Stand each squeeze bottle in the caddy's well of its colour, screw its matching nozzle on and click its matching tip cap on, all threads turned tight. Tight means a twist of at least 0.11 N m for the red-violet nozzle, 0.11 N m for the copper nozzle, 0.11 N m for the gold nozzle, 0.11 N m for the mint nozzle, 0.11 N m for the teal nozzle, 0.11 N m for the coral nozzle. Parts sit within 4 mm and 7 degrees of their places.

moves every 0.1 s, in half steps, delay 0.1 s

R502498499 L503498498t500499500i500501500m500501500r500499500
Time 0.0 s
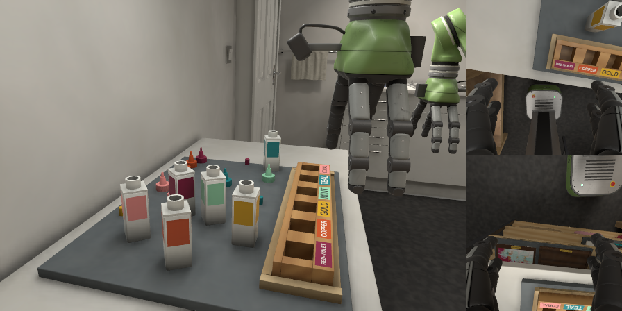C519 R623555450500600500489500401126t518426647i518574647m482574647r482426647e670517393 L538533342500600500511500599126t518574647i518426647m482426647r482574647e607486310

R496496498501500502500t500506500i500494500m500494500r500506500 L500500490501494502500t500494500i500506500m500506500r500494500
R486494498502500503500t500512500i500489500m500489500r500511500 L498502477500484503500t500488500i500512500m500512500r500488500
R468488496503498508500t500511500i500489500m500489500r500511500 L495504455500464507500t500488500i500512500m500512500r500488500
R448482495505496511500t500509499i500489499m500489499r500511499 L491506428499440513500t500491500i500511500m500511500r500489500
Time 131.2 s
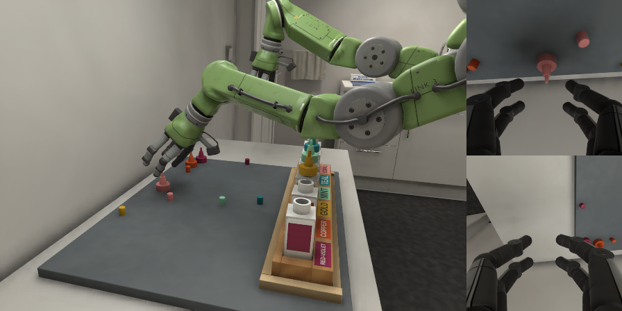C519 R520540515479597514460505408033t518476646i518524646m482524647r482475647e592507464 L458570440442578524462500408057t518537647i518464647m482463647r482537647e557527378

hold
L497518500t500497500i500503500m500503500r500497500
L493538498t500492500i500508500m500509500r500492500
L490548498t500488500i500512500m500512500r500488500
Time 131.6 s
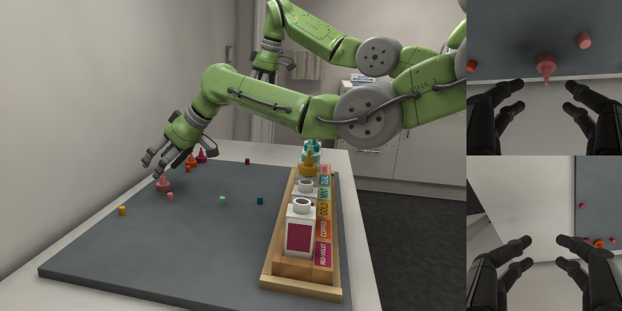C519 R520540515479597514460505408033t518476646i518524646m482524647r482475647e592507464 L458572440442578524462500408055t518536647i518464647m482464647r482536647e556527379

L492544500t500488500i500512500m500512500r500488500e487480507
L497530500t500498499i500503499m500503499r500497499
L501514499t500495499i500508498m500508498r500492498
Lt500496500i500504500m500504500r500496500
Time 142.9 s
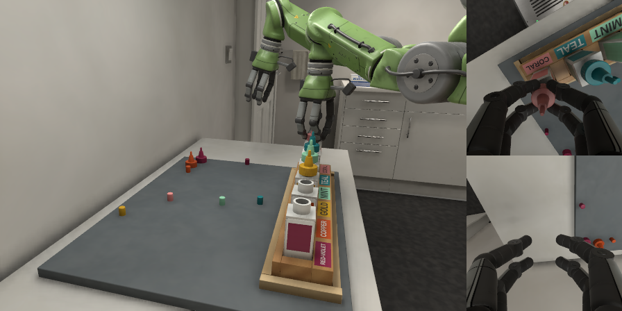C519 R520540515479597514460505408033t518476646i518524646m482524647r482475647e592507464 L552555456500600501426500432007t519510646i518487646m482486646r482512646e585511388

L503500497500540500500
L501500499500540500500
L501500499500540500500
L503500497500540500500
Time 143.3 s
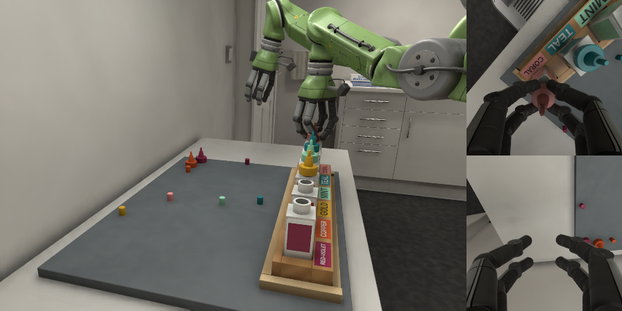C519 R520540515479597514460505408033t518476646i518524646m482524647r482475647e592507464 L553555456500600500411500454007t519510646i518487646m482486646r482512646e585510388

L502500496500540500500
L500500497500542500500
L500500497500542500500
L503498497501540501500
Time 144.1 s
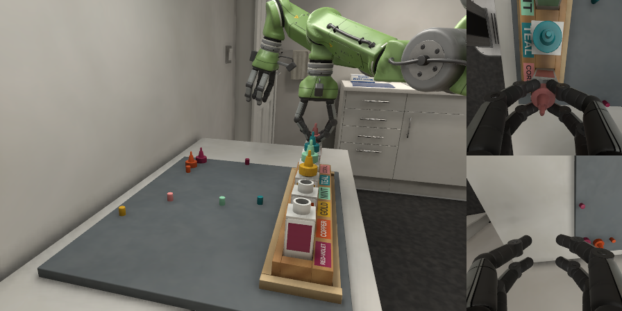C519 R520540515479597514460505408033t518476646i518524646m482524647r482475647e592507464 L553555456500600500406500534007t519510646i518487646m482486646r482512646e585506387

L501500499500548500500
L503500497500542500500
L503500497500540500500
L502500496501540501500
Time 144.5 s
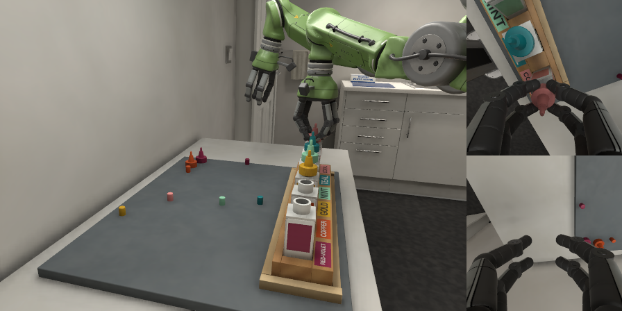C519 R520540515479597514460505408033t518476646i518524646m482524647r482475647e592507464 L553555456500600500424500565007t519510646i518487646m482486646r482512646e585504387

L502500496501540501500
L503500497500540500500t499495498i501509497m501510496r501490497e497506503
L501500499500540500500t499494498i501510496m501511495r501489496
L501500499500542500500i501511496m501512495r501488496
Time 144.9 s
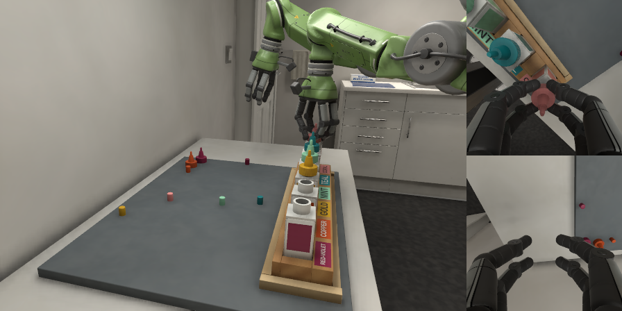C519 R520541515479597514460505408033t518476646i518524646m482524647r482475647e591507464 L553555456500600500450500586007t519510646i518487646m482486646r482512646e586504387

L500500497500542500500t499493497i501511496m501512495r501488495
L502500496500540500500i501510496m501511495r501488495
Re499498501 L503500497500540500500e497506503
L503500497500540500500
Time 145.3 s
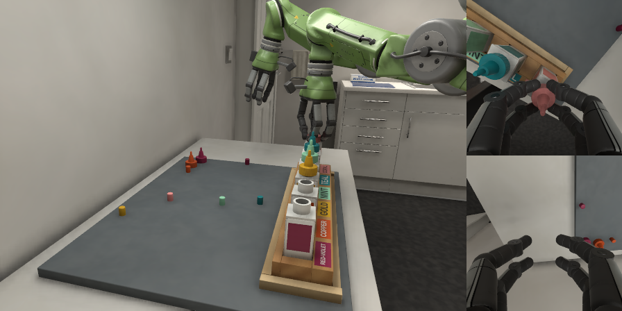C519 R520540515479597514460505408033t518476646i518524646m482524647r482475647e591507464 L552555456500600500478500597007t518510646i518487645m482486646r482512646e586504386

L503498497500540500500
L502498496500540500500
L502500496500540500500t499495498i501508497m501510496r501490496
L500500497500540500500t499496499i501506498m501508497r501492497
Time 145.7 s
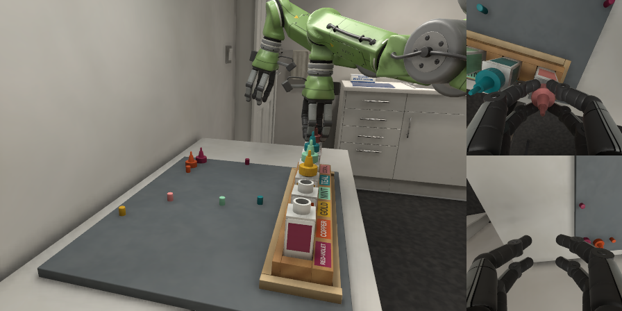C519 R519540515479597514460505408033t518476646i518524646m482524647r482475647e592507464 L553555456500600500503500600007t518510646i518487645m482486646r482512646e586503386

L503500497500562500500i501506497m501508497r501492497
L503500497500594500500i501507497m501508497r501492497
L502500496500596500500t500495498i501508497m501509497r501491497
L500500497500570500500t500494497i501509497m501511496r501489496
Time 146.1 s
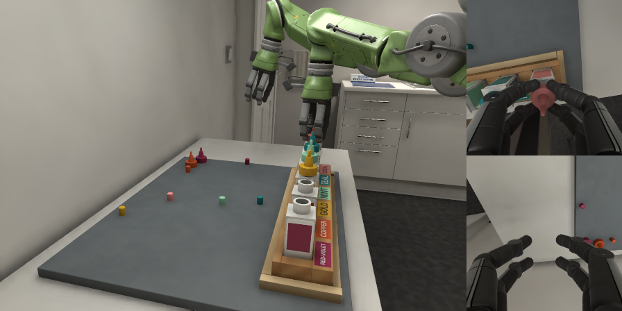C519 R520540515479597514460505408033t518476646i518524646m482524647r482475647e592507464 L553556456500600500553500585008t518510646i518486645m482485646r482512646e586501386

L500500497500548500500t499493496i501511496m501512495r501488495
L503498497500540500500t499493497i501511496m501512495r501488495
L503498497500540500500i501511496m501512495r501488495
L501498499500542500500i501510496m501512495r501488495
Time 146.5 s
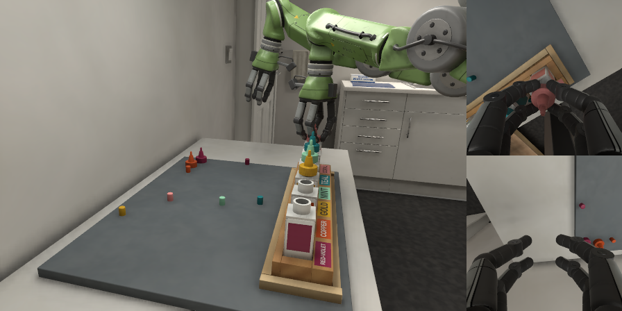C519 R520540515479597514460505408033t518476646i518524646m482524647r482475647e592507464 L553556456500600500582500557007t518510646i518487645m482486646r482512646e586499386

L500500497500562500500i501510496m501512495r501488495
L502500496500592500500i501510496m501512495r501488495
L502498496500584500500i501510496m501511495r501488495
L502498496500544500500i501510496m501511495r501488495
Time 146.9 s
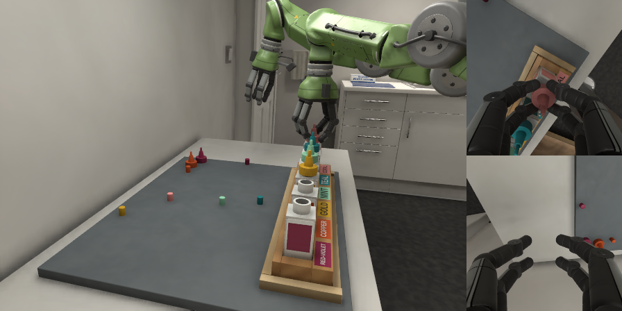C519 R520540515479597514460505408033t518476646i518524646m482524647r482475647e592507464 L553556456500600500600500507007t518510646i518487645m482486645r482512646e586497386

Li501510496m501511495r501488495
Li501510496m501512496r501488495
Li501510496m501511496r501489495
L501500499t500497499i501505498m501505498r501495498
Re499498501 L501500499501498501500t500501500i500500501m500500499r500500501e498512504
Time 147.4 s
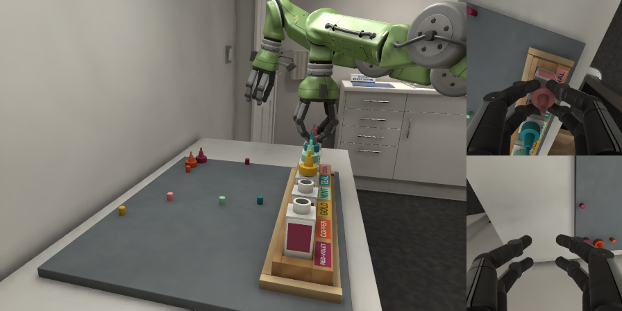C519 R520540515479597514460505408033t518476646i518524646m482524647r482475647e592507464 L553556456500600500600500502007t518510646i518487645m482485646r482512646e586498386

Re499496501 L501498499501496501500i500499500m500499500r500501500e500516503
L502498496500496500500t500502500i500498500m500499500r500502500
Lt500502500m500498500
L501500499500496500500t500503500i500497500m500497500r500503500
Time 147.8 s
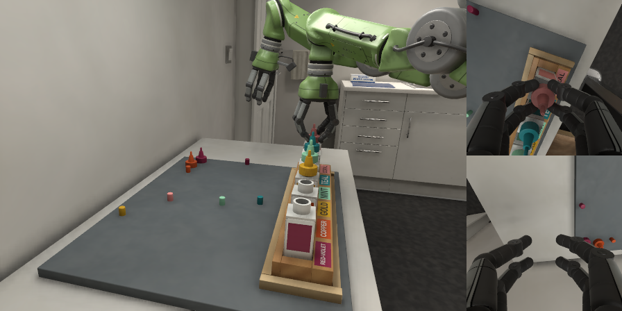C519 R520540515479597514460505408033t518476646i518524646m482524647r482475647e592506464 L553556456500600500600500504011t519512646i518485646m482483646r482513646e586500386

L501498499500468500500t500509500i500493500m500493500r500508500
L503494497500426500500t500509500i500491500m500492500r500509500
L502494496500394500500t500506501i500494501m500495501r500506501
L502496496500382500500i500499501m500500501r500502501
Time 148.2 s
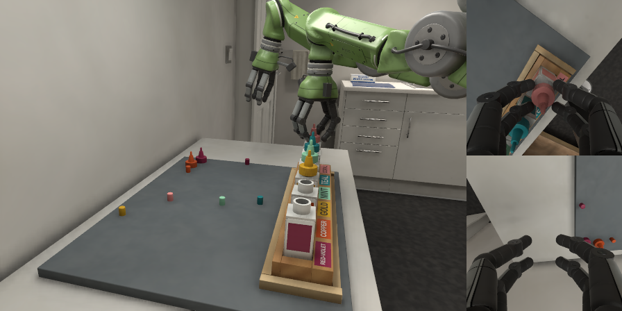C519 R520540515479597514460505408033t518476646i518524646m482524647r482475647e592506464 L553555456500600500588500548028t519521646i518477646m482476646r482522646e586502386

L500498497500378500500i500502500m500503500r500499500
L501498499500376500500i500503500m500503500
L503498497500374500500
L503498497501376501500
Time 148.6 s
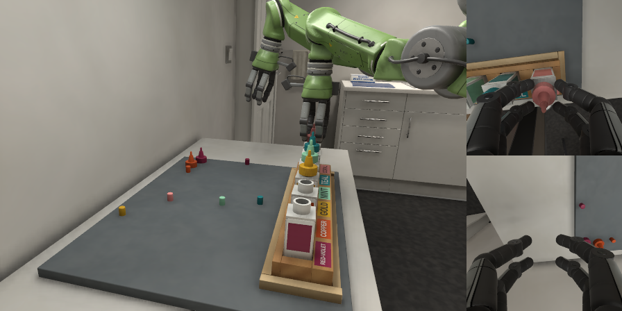C519 R520540515479597514460505408033t518476646i518524646m482524647r482475647e592506464 L552555456500600500529500596027t519521647i518479646m482478646r482521647e585506387

L503498497500376500500
L501498499500376500500
L500498497500376500500
L500500497500376500500
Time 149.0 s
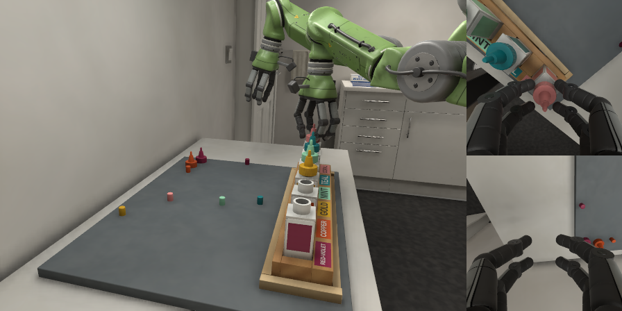C519 R520540515479597514460505408033t518476646i518524646m482524647r482475647e592506464 L553555456500600500434500575026t519521647i518479646m482479646r482521646e585512388

L502500496500376500500
L503500497500376500500e498508504
L503498497500378500500
L503498497501378499500e496500504
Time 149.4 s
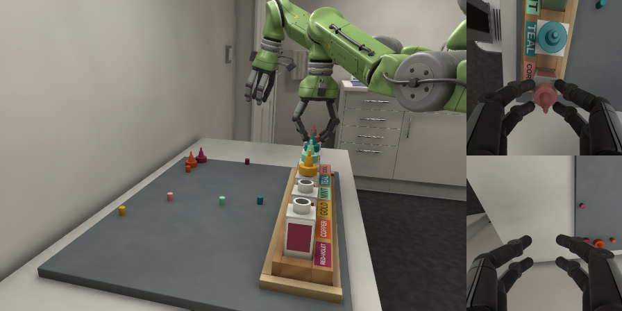C519 R519540515479597514460505408033t518476646i518524646m482524647r482475647e592506464 L553555456500600500400500495026t519521647i518479646m482479646r482521646e584515389

Re497506503 L500498497501376499500e499496501
L500498497500376500500e499494501
L503500497500376500500e499500501
L501498499500376500500e499500501
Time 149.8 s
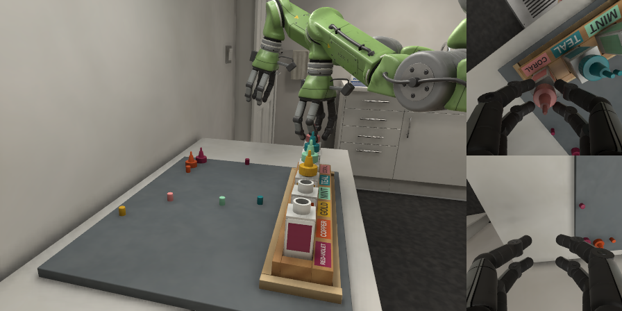C519 R520540515479597514460505408033t518476646i518524646m482524647r482475647e592507464 L553555456500600500442500419026t519521647i518479646m482479646r482521646e584515389

L501498499500376500500e497500503
L500498497500374500500e499500501
L502498496500406500500
L502498496501456499500
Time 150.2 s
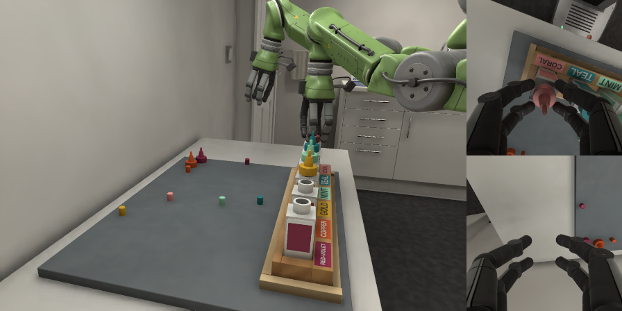C519 R520540515479597514460505408033t518476646i518524646m482524647r482475647e592507464 L552555456500600500514500401026t519521647i518479646m482479646r482521646e584515389

hold
hold
Lt500498499
Lt500494499i500504500m500504500r500495500
Lt500494500
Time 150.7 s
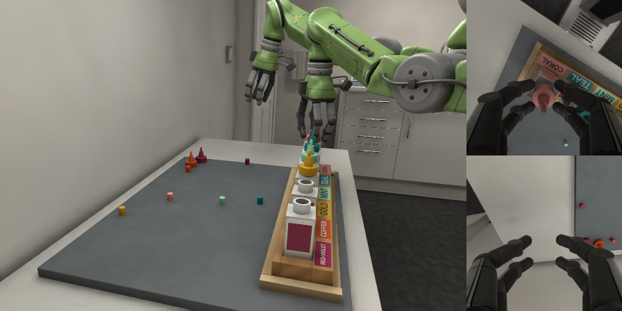C519 R520540515479597514460505408033t518476646i518524646m482524647r482475647e592507464 L553555456501600500524500403025t519520647i518479646m482479646r482521646e584516389

Li500505500m500505500r500495500
Lt500496500i500505500m500505500r500495500
Lt500495500i500504500m500505500r500495500
Lt500495500i500505500m500505500r500495500
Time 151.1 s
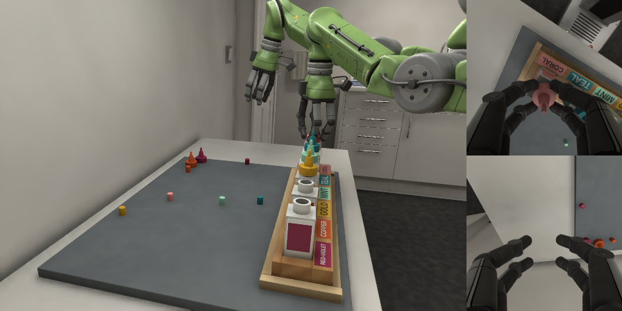C519 R520540515479597514460505408033t518476646i518524646m482524647r482475647e592507464 L553555456501600500524500403014t519514647i518485647m482484647r482515647e584516389

Lt500499499i500503499m500503499r500497499
Lt500496498i500508497m500508497r500492497
Lt500493496i500512494m500513494r500487494
Lt500491496i500512495m500513494r500486494
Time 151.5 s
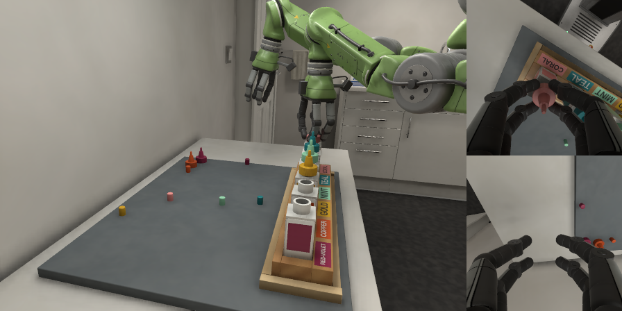C519 R520540515479597514460505408033t518476646i518524646m482524647r482475647e592507464 L553555456501600500524500403009t519512646i518487646m482486646r482514647e584516389

Lm500512495
Lt499493497r500488495
L501500499501508501500i500511496
L501504499501524501500
L503504497499552501500
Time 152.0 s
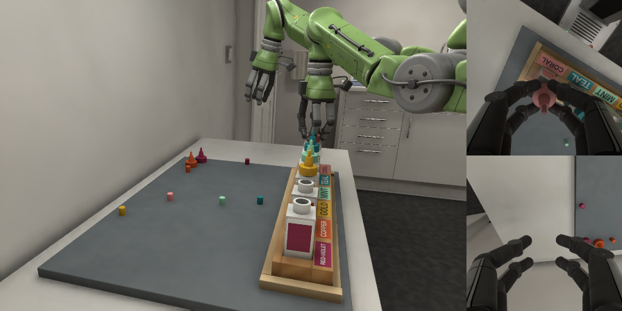C519 R520540515479597514460505408033t518476646i518524646m482524647r482475647e592507464 L552555456500600501520501402007t519511646i518488646m482487646r482513646e584516389

L503500497499582501500
L503500497500600500500
L502500496500604500500
L502500496500604500500
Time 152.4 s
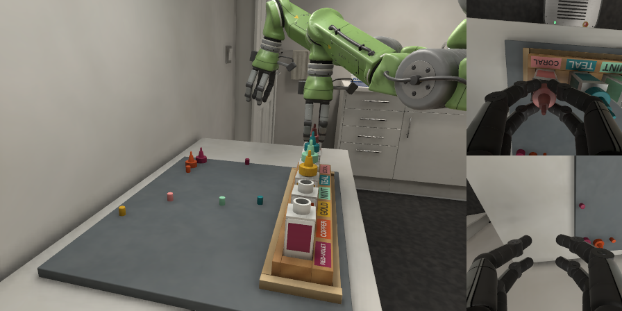C519 R520540515479597514460505408033t518476646i518524646m482524647r482475647e591507464 L553556456500600500462500408007t519511645i518488645m482487646r482513646e585513388

L501500499500604500500
L501500499500604500500
L501500499500606500500
L503500497501606501500
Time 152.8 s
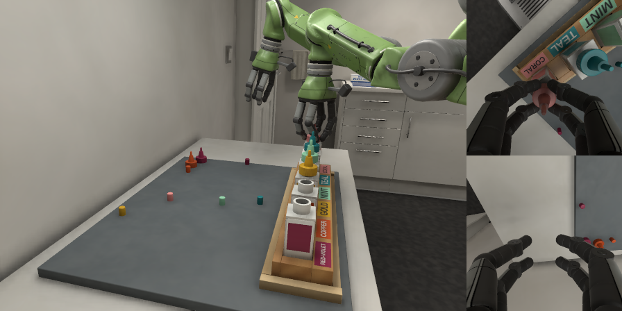C519 R520540515479597514460505408033t518476646i518524646m482524647r482475647e591507464 L553556456500600500409500459007t519511645i518488645m482487646r482513646e585509387

L503500497501604501500
L503500497500604500500
L501500499500604500500
L501498499500606500500
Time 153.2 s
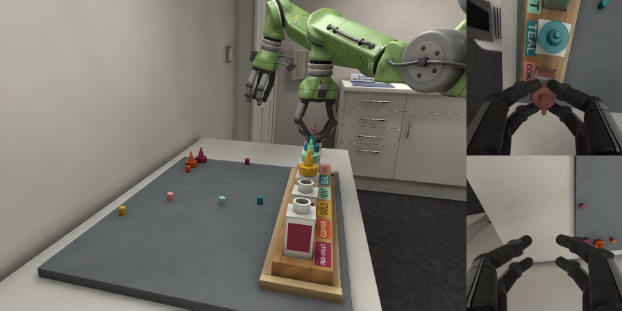C519 R520540515479597514460505408033t518476646i518524646m482524647r482475647e591507464 L553556456500600500403500524007t519511645i518488645m482487646r482513646e585506387

L503498497501606501500e501492499
L503498497501606501500e501502499
L502498496500604500500
L500498497500588500500
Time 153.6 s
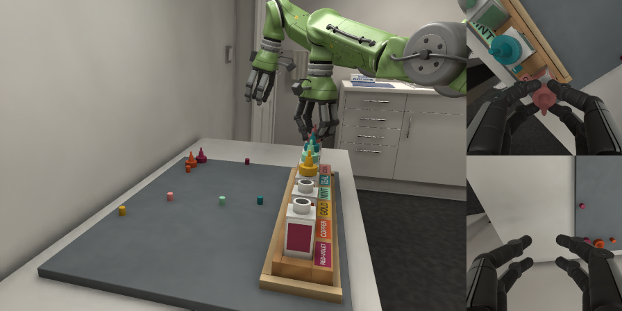C519 R520540515479597514460505408033t518476646i518524646m482524647r482475647e591507464 L553556456500600500447500585007t519511645i518488645m482487646r482513646e586504386

L501498499500564500500
L503498497500548500500
L503498497501542499500
L503498497501540499500t500495498i500509496m500509497r500490496
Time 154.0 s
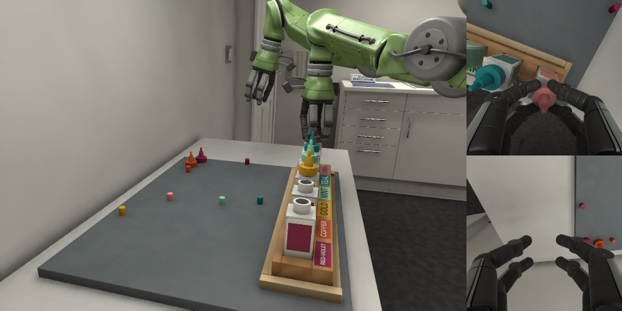C519 R519540515479597514460505408033t518476646i518524646m482524647r482475647e591507464 L553556456500600500496500600007t519511645i518488645m482487646r482513646e586502386

L501498499500540500500t500497499i500508497m500507498r500491497
L503498497500542500500t499496498i500509496m500508497r500489495
L503498497500542500500t499495498i500511496m500509496r500487495
L502498496501542501500t499494498m500510496
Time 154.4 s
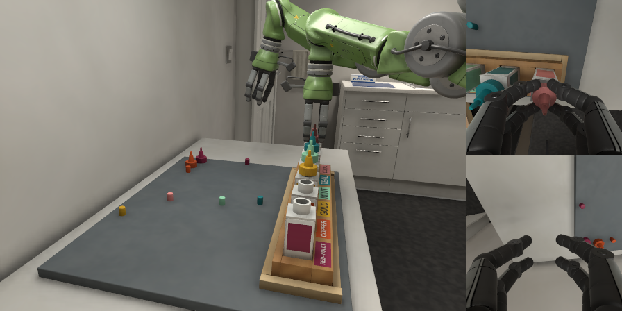C519 R520540515479597514460505408033t518476646i518524646m482524647r482475647e591507464 L553556456500600500529500596008t519511645i518487645m482488646r482513646e586500386

L500498497501542501500t499493498i500512496m500510496
L503498497500542500500
L501498499500540500500
L501498499500542500500t498493497i500513495m500510496r500487495
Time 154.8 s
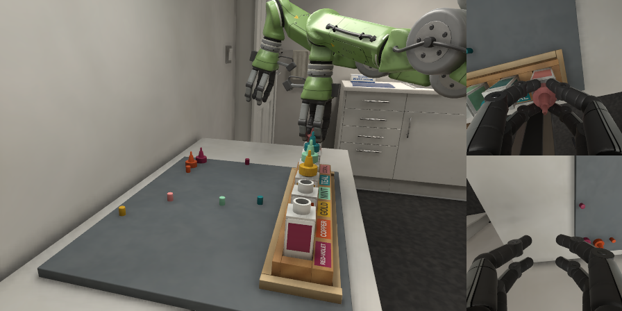C519 R520540515479597514460505408033t518476646i518524646m482524647r482475647e591507464 L553556456500600500553500585006t520509646i518487646m482489645r482512646e586500386

L501498499500542500500
L501498499501532499500
hold
L501496499501506501500
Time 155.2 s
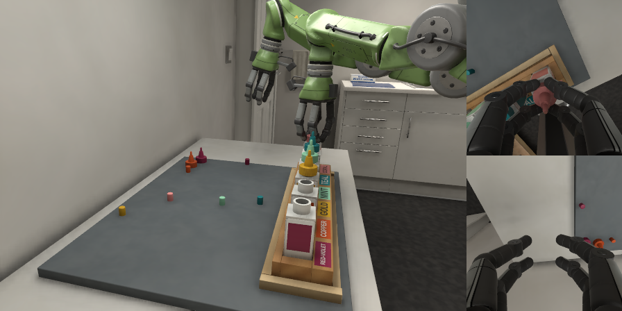C519 R520540515479597514460505408033t518476646i518524646m482524647r482475647e591507464 L552556456500600500573500568004t522506645i518486646m482493644r482510645e586498386

hold
L503496500t497496498
Lt497499499i500511496m500503498r500492497
Re499498501 L503496500500500500500t497506501i500502499m500494501r500502500e498508504
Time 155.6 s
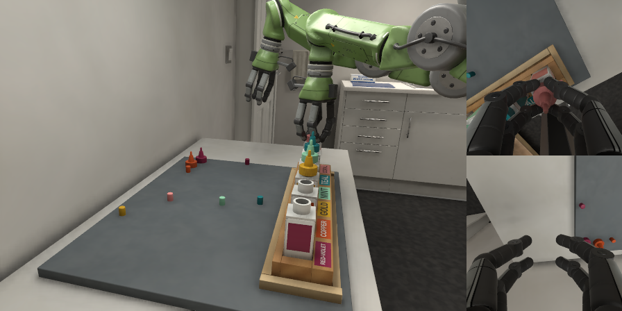C519 R520540515479597514460505408033t518476646i518524646m482524647r482475647e591507464 L552556456500600500574500567004t523506644i518486646m482494644r482510645e586498386

Re499496501 L501496499500498500500t496515502i500492500m500485502r500512501e497512503
Lt496517502i500490500m500482502r500514501
L501498499500498500500t497517502i500489501m500484502r500513501
Lt497512501i500494501m500492501r500509500
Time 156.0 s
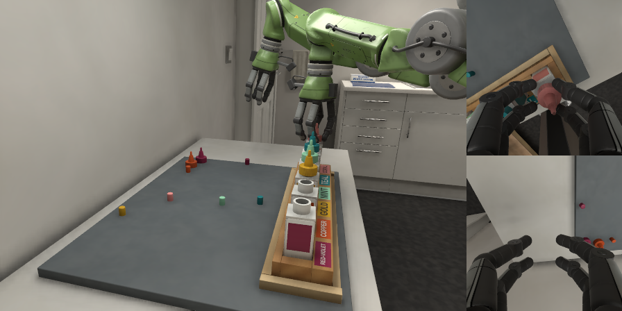C519 R520540515479597514460504408033t518476646i518524646m482524647r482475647e592507464 L553556456500600500574500568025t520521646i518480646m482480646r482521646e586500386

Lt498505500m500498500r500505500
Lt499499500r500499500
Lt500496500m500501500
hold
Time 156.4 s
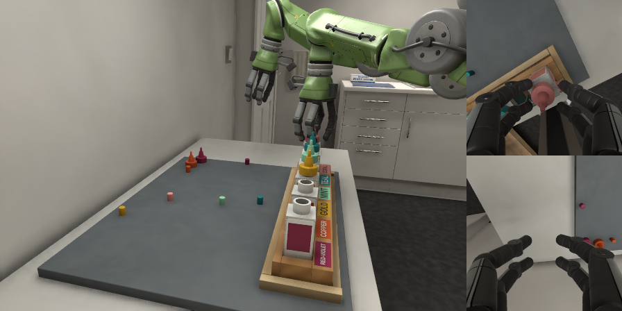C519 R520540515479597514460505408033t518476646i518524646m482524647r482475647e592507464 L553556456500600500573500568035t518527647i518476647m482476646r482526647e586500386

hold
hold
hold
Rt500495500i500505500m500505500r500495500 L502484496
Rt500490500i500510500m500510500r500490500 L502468496
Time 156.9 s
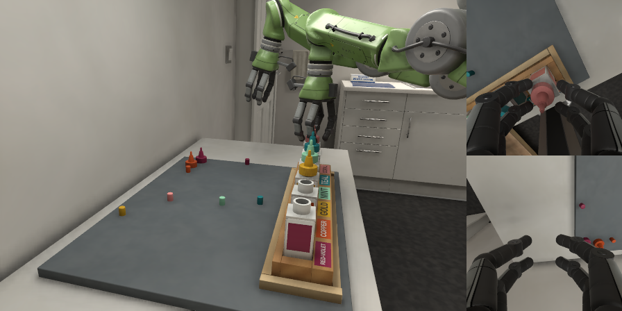C519 R520540515479597514460505408033t518475646i518525646m482525647r482475647e592507464 L553556456500600500573500568033t518524647i518476647m482476646r482524647e586500386

Rt500488500i500512500m500512500r500488500 L500444497
L500430497
L490432501501496501500
R500496497500502500500 L473446503500492500500
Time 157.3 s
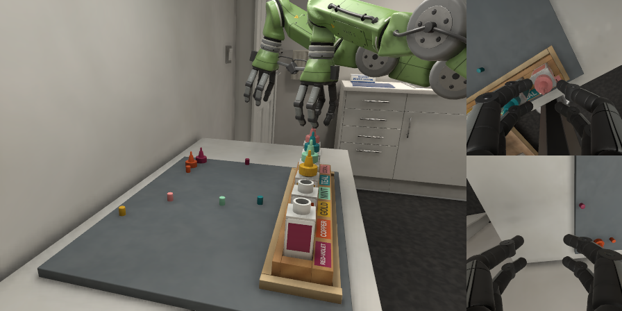C519 R520540515479597514460505408056t518464646i518536646m482536647r482464647e592507464 L552544456500600500573500568033t518524647i518476647m482476646r482524647e585495386

R495486494501510501500 L442454505499486501500
R482476487503522500500 L414452504500480503500
R453474470504540502500 L394448495501470504500
R422482452507554504500 L388446479501462504500
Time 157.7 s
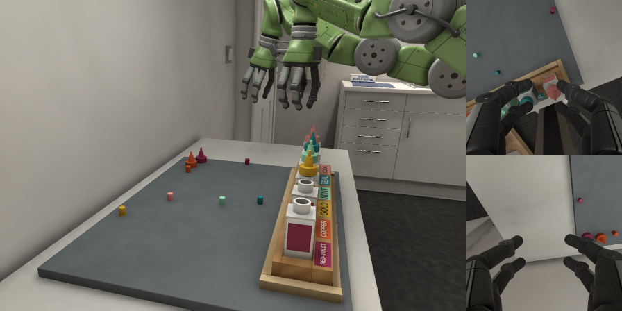C519 R517537514481597517450505413058t518463646i518537646m482537647r482463647e590506463 L538534457499600500564501577033t518524647i518476647m482476646r482524647e579488391

R397498437508562509500 L388448459503456506500
R388516432510562510500 L396452441503452506500
R386532434509562513500 L405458425503450509500
R392542440511560515500 L415464412503450509500
